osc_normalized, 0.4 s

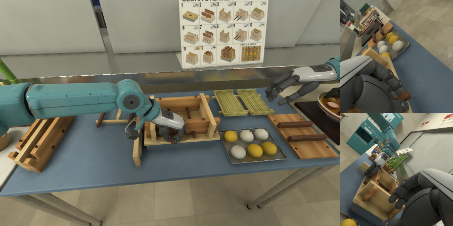R 501 -380 207, 8 40 -91, 17 90 41, 30, tips 15 24 125, 24 70 126, 6 69 126. L 469 -44 81, 3 -2 -100, -5 100 -3, 7, tips 15 -35 125, 24 -56 126, 6 -58 125. Base. Head -5 45. Camera 178 -8 496, 71 -7 -70, -9 -100 0

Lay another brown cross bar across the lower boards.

[0.000, 0.000, 0.000, 0.000, 0.000, 0.000, 0.37, 0.000, 0.000, 0.000, 0.000, 0.000, 0.000, 0.000, 0.000, 0.000, 0.006, -0.001, 0.000, 0.000, 0.000, 0.000, 0.88, -0.014, 0.095, 0.029, 0.011, -0.050, 0.019, 0.004, -0.041, 0.016, 0.000, 0.000, 0.000, 0.000, 0.000]
